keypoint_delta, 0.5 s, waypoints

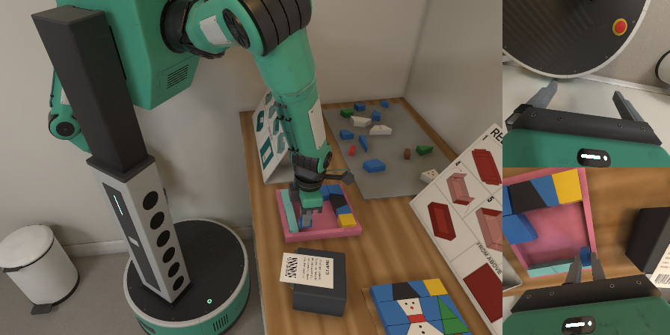R 110 668 596, -1 100 -1, 9 -1 -100, 18. L -520 1126 1123, 0 100 -1, -99 0 -11, 110. Base. Camera 1593, -3 63 77, 100 5 0

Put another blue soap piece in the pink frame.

R499524499500500494499500506 L500500500500500500500500500 B500500500
